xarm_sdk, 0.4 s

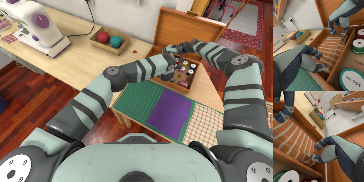R 681 -204 799, 14 15 -98, 62 76 21, 22, tips 13 22 105, 20 57 105, 5 57 105, -8 34 56. L 557 -141 798, 26 -27 -93, -82 -57 -7, 22, tips 13 -22 104, 20 -56 105, 5 -57 105, -8 -34 55. Base. Head 0 62. Camera 120 -3 1363, 46 0 -89, 0 -100 0
right.set_servo_cartesian([681.4, -204.0, 799.1, 168.0, 0.8, 140.7])
right.set_gripper_position(233)
right.move_thumb(12.9, 22.2, 104.5)
right.move_index(20.0, 56.9, 105.0)
right.move_middle(5.3, 56.9, 105.3)
right.move_ring(-8.1, 33.7, 55.5)
left.set_servo_cartesian([556.8, -141.1, 797.9, -175.9, -21.5, -56.6])
left.set_gripper_position(234)
left.move_thumb(12.7, -21.8, 104.3)
left.move_index(20.1, -56.2, 104.9)
left.move_middle(5.3, -57.0, 105.0)
left.move_ring(-8.1, -33.8, 55.1)
base.move(0.0, 0.0, 0.0)
head.move(-0.1, 62.1)

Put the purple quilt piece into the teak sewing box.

right.set_servo_cartesian([686.5, -193.5, 833.4, 168.0, 0.9, 140.7])
right.move_thumb(12.5, 21.8, 104.0)
right.move_index(20.1, 56.5, 105.0)
right.move_middle(5.3, 56.4, 104.9)
right.move_ring(-8.1, 33.7, 55.6)
left.set_servo_cartesian([563.4, -130.0, 831.6, -175.9, -21.6, -56.6])
left.set_gripper_position(241)
left.move_thumb(12.6, -21.7, 104.3)
left.move_index(20.2, -56.1, 104.9)
left.move_middle(5.5, -57.3, 105.2)
left.move_ring(-7.9, -34.1, 55.3)
base.move(0.0, 0.2, 0.0)
